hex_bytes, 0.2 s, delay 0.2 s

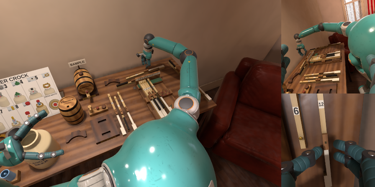R 36 798 992, -8 99 13, -42 -15 90, 17, tips 0 -18 145, 12 17 147, -12 16 146. L -306 500 260, 81 7 58, 52 35 -78, 126, tips 0 75 145, 12 -74 147, -12 -74 147. Base. Camera 893, 0 75 66, 100 0 0

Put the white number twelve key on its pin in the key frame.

7FC7FF80C800800800DCF800800800800800800800800800800800800800800800000800800800800800800800800800800800800
